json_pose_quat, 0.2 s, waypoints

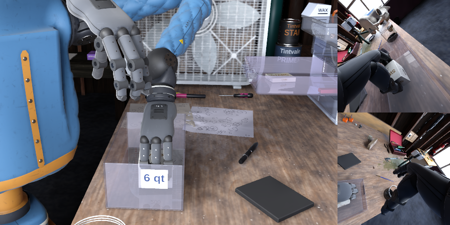R 491 69 272, 0 0 -100, 100 0 0, 96, tips 17 -13 122, 29 106 124, 6 107 125, -18 107 121. L 429 186 46, 0 0 -100, -74 68 0, 56, tips 17 -9 124, 27 -82 125, 6 -82 125, -16 -81 121. Camera 964 -249 437, -69 62 -36, 67 75 1
{"right": {"position": [0.491, 0.069, 0.272], "rotation": [0.000, 0.707, 0.707, -0.002], "gripper": 0.096, "thumb": [0.017, -0.013, 0.122], "index": [0.029, 0.106, 0.124], "middle": [0.006, 0.107, 0.125], "ring": [-0.018, 0.107, 0.121]}, "left": {"position": [0.429, 0.186, 0.046], "rotation": [0.000, -0.403, 0.915, 0.000], "gripper": 0.056, "thumb": [0.017, -0.009, 0.124], "index": [0.027, -0.082, 0.125], "middle": [0.006, -0.082, 0.125], "ring": [-0.016, -0.081, 0.121]}}

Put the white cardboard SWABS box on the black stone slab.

{"right": {"position": [0.490, 0.068, 0.273], "rotation": [0.000, 0.707, 0.707, -0.001]}, "left": {"position": [0.429, 0.185, 0.082], "gripper": 0.041, "thumb": [0.017, -0.023, 0.123], "index": [0.026, -0.073, 0.124], "middle": [0.006, -0.076, 0.124], "ring": [-0.016, -0.079, 0.121]}}
